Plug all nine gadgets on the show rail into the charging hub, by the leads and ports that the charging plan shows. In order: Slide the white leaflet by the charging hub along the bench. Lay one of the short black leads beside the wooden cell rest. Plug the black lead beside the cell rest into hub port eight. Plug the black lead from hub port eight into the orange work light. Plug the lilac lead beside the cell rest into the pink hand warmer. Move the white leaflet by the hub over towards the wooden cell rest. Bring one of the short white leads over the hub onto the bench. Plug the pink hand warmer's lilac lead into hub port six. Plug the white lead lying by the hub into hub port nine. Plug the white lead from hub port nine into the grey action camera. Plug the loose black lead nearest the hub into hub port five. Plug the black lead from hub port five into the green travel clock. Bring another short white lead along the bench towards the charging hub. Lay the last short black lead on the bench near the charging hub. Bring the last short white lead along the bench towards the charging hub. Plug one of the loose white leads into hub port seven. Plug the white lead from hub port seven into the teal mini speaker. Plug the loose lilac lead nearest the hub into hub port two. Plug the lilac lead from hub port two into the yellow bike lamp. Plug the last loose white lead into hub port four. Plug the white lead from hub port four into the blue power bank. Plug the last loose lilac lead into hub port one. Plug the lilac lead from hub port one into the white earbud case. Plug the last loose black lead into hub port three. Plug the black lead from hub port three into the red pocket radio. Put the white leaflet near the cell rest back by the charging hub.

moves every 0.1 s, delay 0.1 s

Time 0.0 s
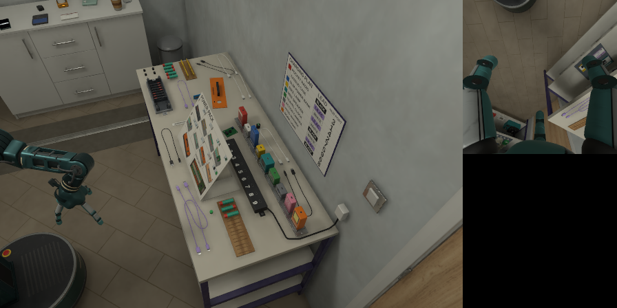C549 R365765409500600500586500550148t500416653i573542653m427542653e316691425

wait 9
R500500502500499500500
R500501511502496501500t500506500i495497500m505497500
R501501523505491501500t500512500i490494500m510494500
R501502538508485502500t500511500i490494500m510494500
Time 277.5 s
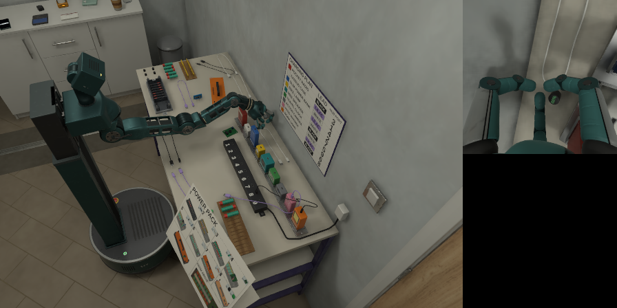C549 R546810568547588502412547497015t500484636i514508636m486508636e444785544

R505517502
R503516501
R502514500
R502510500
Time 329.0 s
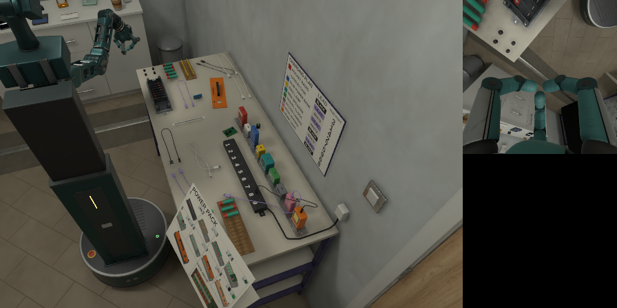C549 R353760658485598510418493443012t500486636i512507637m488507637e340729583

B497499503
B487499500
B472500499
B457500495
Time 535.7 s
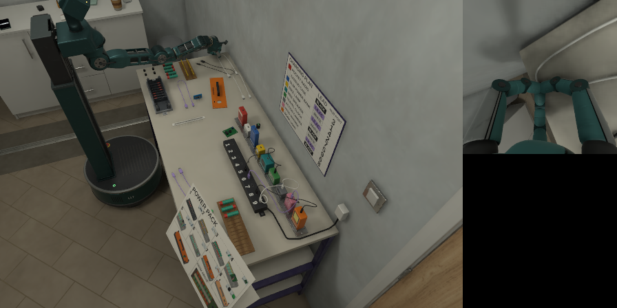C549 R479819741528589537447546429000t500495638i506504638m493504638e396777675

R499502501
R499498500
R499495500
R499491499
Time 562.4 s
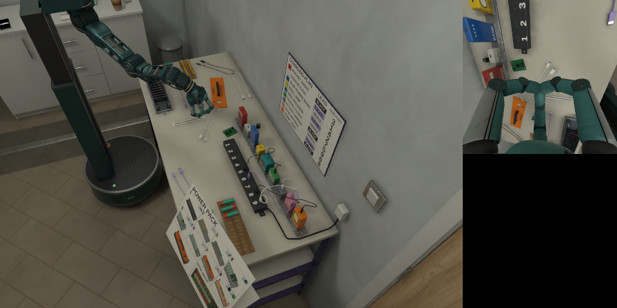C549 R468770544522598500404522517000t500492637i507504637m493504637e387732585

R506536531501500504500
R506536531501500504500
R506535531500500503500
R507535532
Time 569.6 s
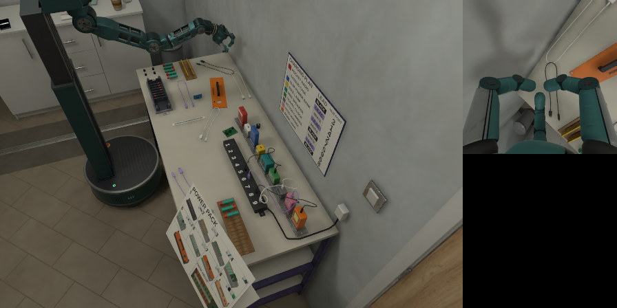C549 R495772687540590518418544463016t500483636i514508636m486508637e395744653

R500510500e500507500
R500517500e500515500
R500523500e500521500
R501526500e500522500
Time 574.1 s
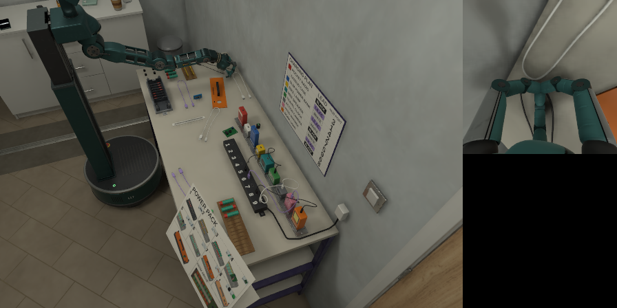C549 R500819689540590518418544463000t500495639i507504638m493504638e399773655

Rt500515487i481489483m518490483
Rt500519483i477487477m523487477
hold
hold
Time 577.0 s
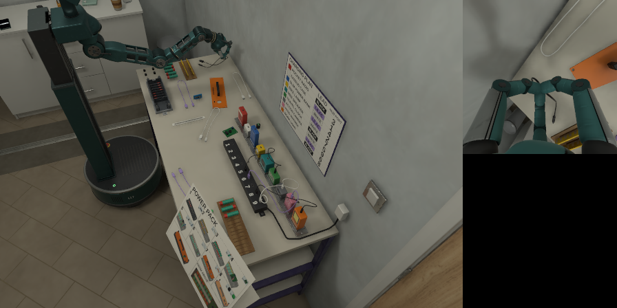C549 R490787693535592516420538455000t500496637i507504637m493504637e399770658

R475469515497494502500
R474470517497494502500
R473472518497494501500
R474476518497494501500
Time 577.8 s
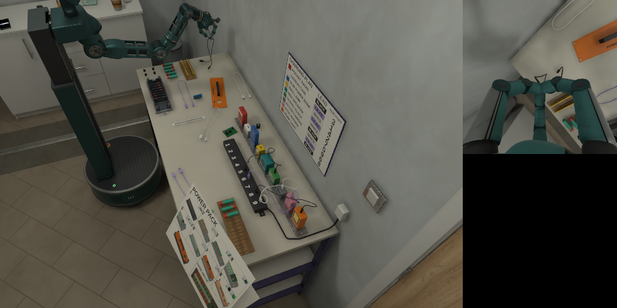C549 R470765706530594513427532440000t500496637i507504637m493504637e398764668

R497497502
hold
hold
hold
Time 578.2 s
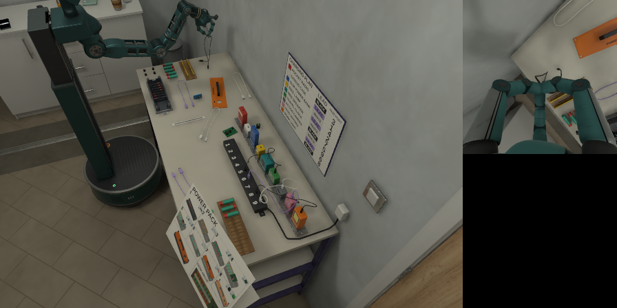C549 R467763707529595513428531438000t500496637i507504637m493504637e398763670

hold
R500496500e500497500
R500490500e500491500
R500483500e500484500
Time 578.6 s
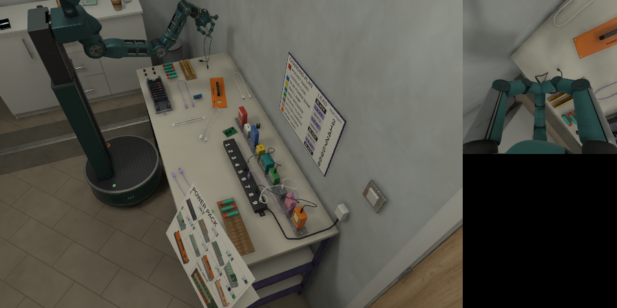C549 R467762707529595513428531438000t500496637i507504637m493504637e398762670

R499478500e500479500
R499474500e501476500
R500476500e501478500
R500482500e500482500
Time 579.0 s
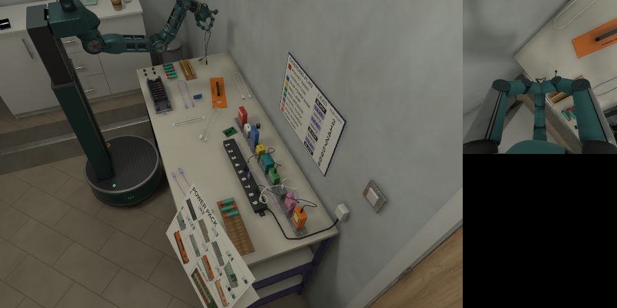C549 R467753707529595513428531438000t500496637i507504637m493504637e398754670

R500483500e500482499
R500480500e500480499
R500478500e500479500
R500479500e500480500
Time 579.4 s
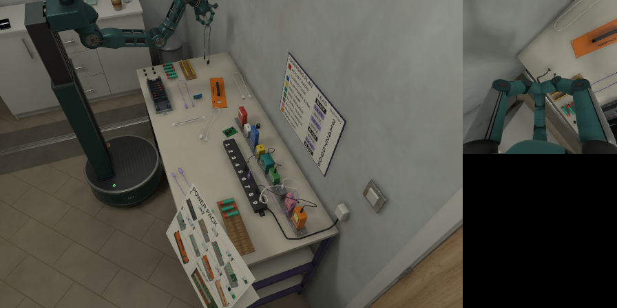C549 R467745707529595513428531438000t500496637i507504637m493504637e398746670

R500481500e500481500
R500481500e500482499
R500482500e500483499
R500483500e500483499
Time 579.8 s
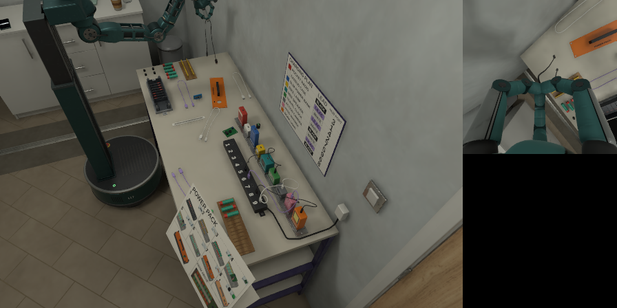C549 R467737707529595513428531438000t500496637i507504637m493504637e398737670

R500482500e500482499
R500482500e500482499
R500481500e500482500
R500483500e500483499
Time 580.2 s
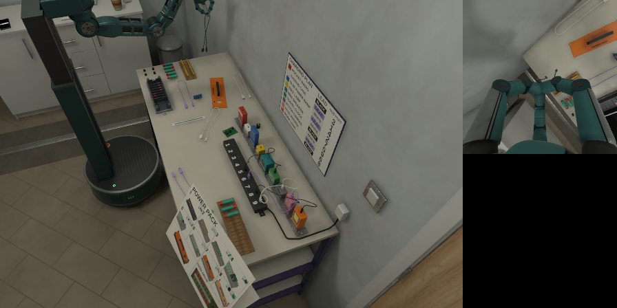C549 R467730707529595513428531438000t500496637i507504637m493504637e398730670

R500482500e499482499
R500484500e498483499
R500488500e499488499
Re499496499
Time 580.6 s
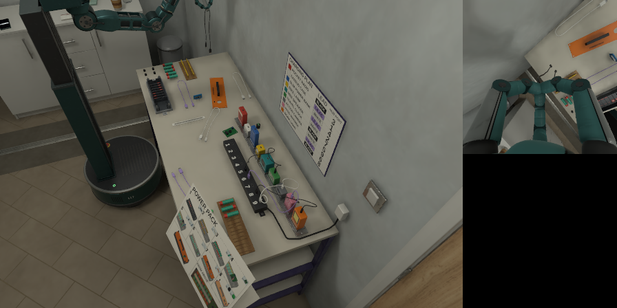C549 R467722707529595513428531438000t500496637i507504637m493504637e398722670

hold
R500499500
hold
hold
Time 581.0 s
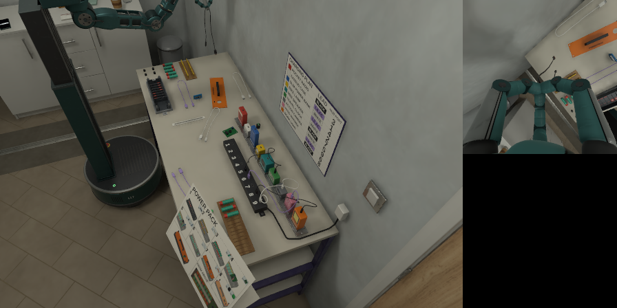C549 R467721707529595513428531438000t500496637i507504637m493504637e398721670

hold
hold
hold
hold
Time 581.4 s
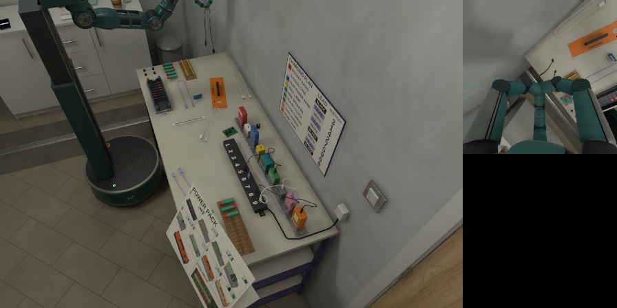C549 R467721707529595513428531438000t500496637i507504637m493504637e398721670

hold
hold
hold
hold
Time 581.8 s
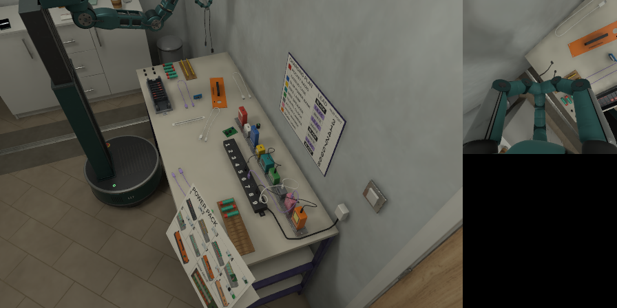C549 R467721707529595513428531438000t500496637i507504637m493504637e398721670

hold
hold
hold
hold
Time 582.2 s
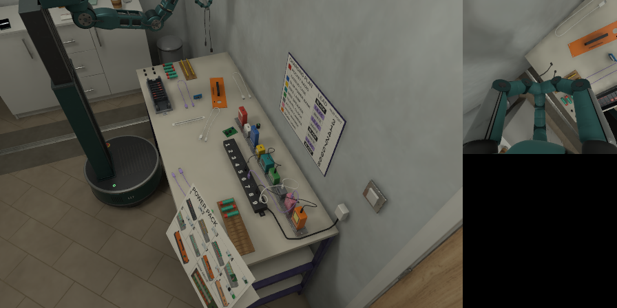C549 R467721707529595513428531438000t500496637i507504637m493504637e398721670

hold
hold
hold
hold
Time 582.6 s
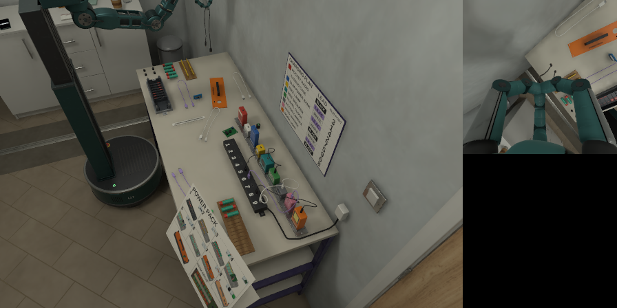C549 R467721707529595513428531438000t500496637i507504637m493504637e398721670

hold
hold
hold
hold
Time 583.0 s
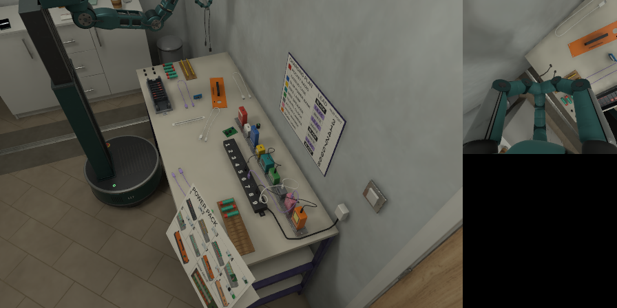C549 R467721707529595513428531438000t500496637i507504637m493504637e398721670

hold
hold
hold
hold
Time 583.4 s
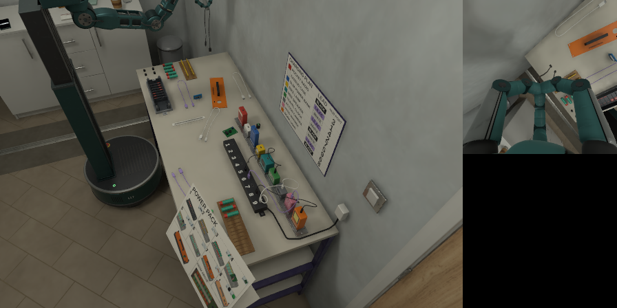C549 R467721707529595513428531438000t500496637i507504637m493504637e398721670

R500500498
R500499495
R500499490
R500499486499501501500
R499499480
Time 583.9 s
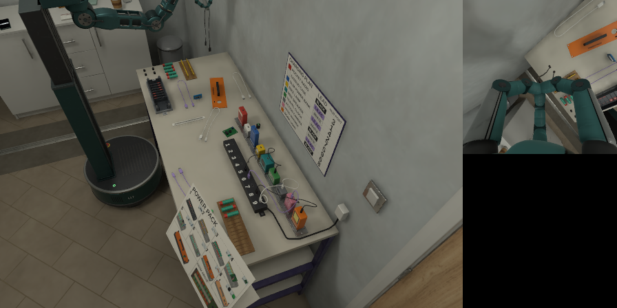C549 R467721705529595513428531438000t500496637i507504637m493504637e398721669

R499497475499502502500
R499497470498502502500
R499497465498502502500
R498497460498503502500
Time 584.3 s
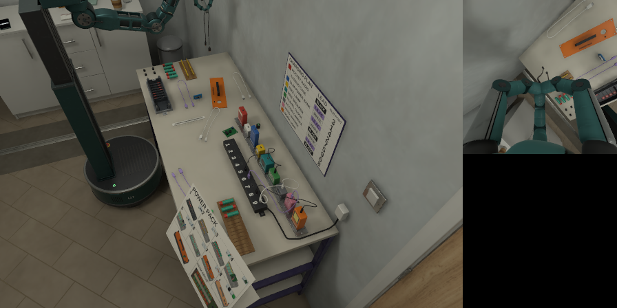C549 R467720695528596510426528439000t500496637i507504637m493504637e400722664

R498497455498504502500
R497497452497504503500
R497498450497503503500
R497498449497503502500
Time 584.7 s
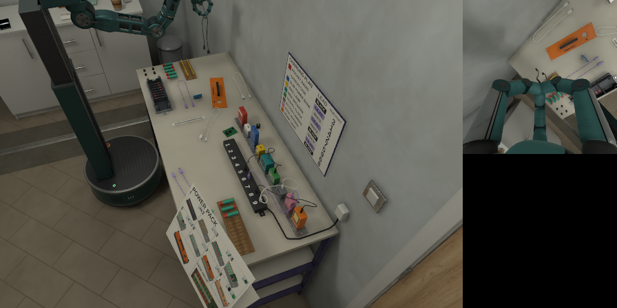C549 R466719677525597506422524442000t500496637i507504637m493504637e402723654

R497498448497504502500
R496498449497504502500
R496498449497504501500
R496499449497504501500
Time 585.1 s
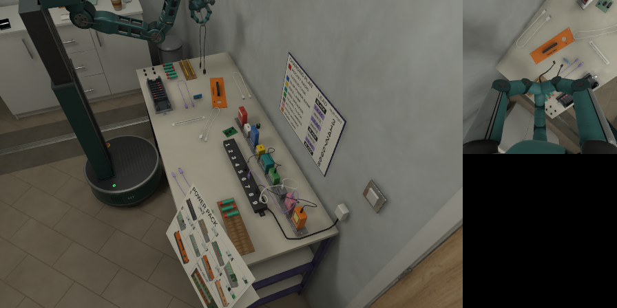C549 R464718655523597501419520445000t500496637i507504637m493504637e405723642

R496500448497504501500
R496500449497504501500
R496501449497505501500
R496501449497505500500
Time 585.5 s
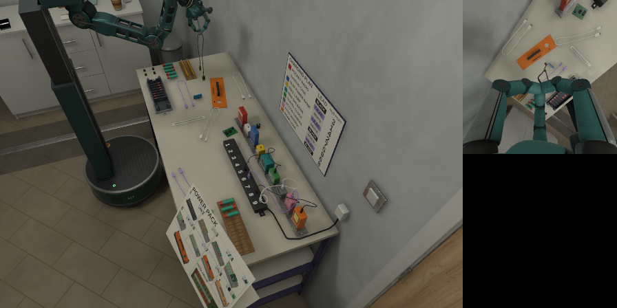C549 R462718634522597496415517449000t500496637i507504637m493504637e405724629

R496502449497504500500
R496502449497504500500
R496502449497504500500
R496503449497504499500
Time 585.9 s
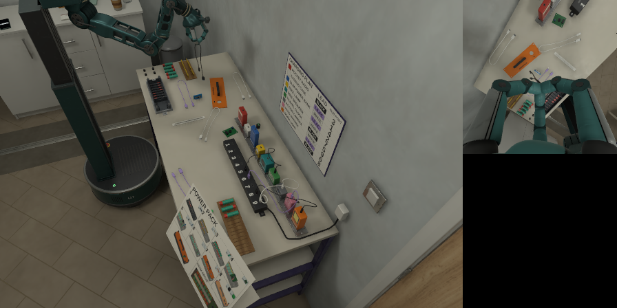C549 R461719612521597491412515454000t500496637i507504637m493504637e403724616

R497504448497504499500
R497504448497505498500
R497504449497505498500
R497505449497504498500
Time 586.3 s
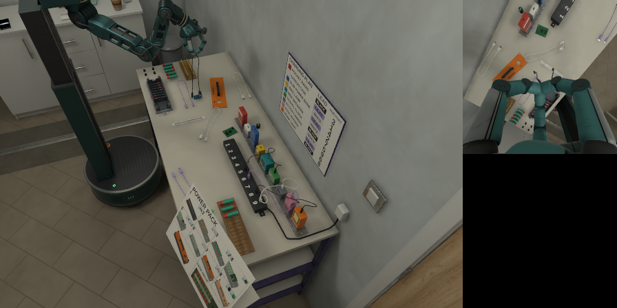C549 R459720590522596486410514459000t500496637i507504637m493504637e399724604

R498506450497504498500
R498507450497504497500
R498508450496505497500
R499508449496505497500
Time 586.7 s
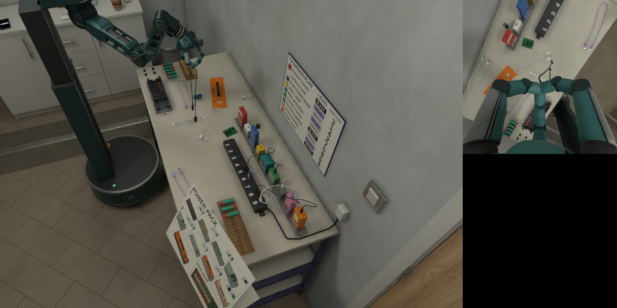C549 R458723569524595481408516464000t500496637i507504637m493504637e394724594

R499508450496504496500
R499509450496504496500
R500511450495505495500
R500511451495505495500
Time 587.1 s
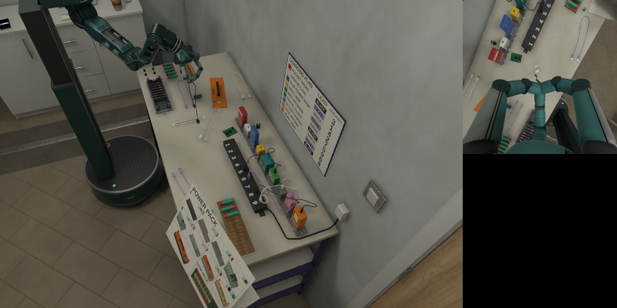C549 R458727548527593474407518469000t500496637i507504637m493504637e389723585

R500512453495505495500
R500511456495505495500
R501511459495504495500
R501509463495504496500
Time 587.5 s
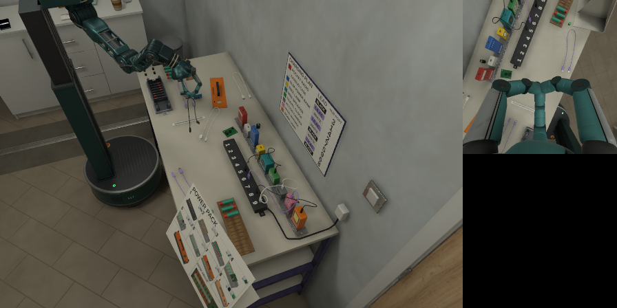C549 R458732528530589466406523475000t500496637i507504637m493504637e384722579

R500508469495504496500
R500508475496503497500
R500507479497502497500
R500504483497502498500
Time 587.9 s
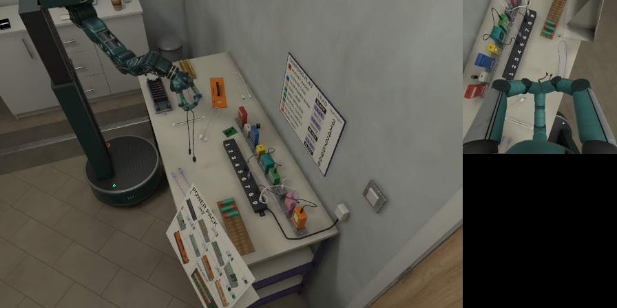C549 R458735514533585459406526478000t500496637i507504637m493504637e381720576

R500503488498502498500
R500502493
R500502496499500499500
hold
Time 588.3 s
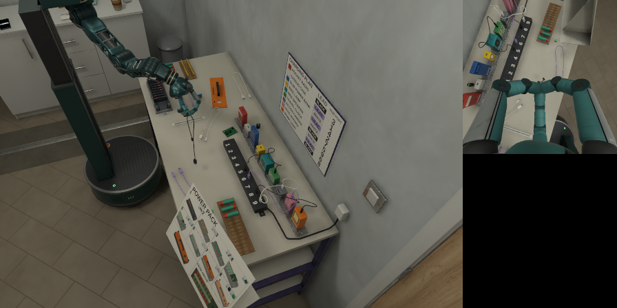C549 R458737508534583456406528480000t500496637i507504637m493504637e380719574

hold
hold
hold
hold
